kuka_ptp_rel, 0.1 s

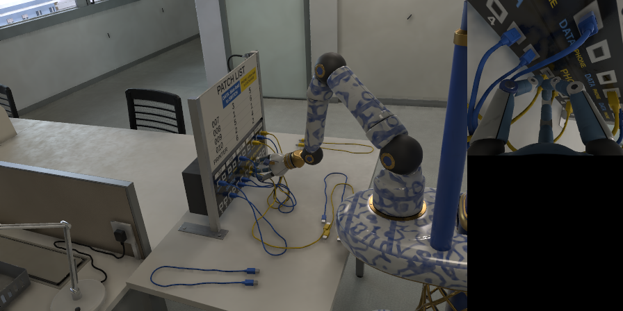R joints 35 49 6 126 -29 -59 63, 586 -176 96, 91 -2 -41, 15 -91 39, 3, tips 0 -12 146, 1 1 140, -11 10 146. Torso joints 563. Base. Camera -5 1121 938, 41 -78 -47, -91 -40 -12

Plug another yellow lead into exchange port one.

PTP_REL {A1 -1.20, A2 0.03, A3 -0.48, A4 0.43, A5 2.14, A6 -0.88, A7 -2.56}
GRIP(14.5)
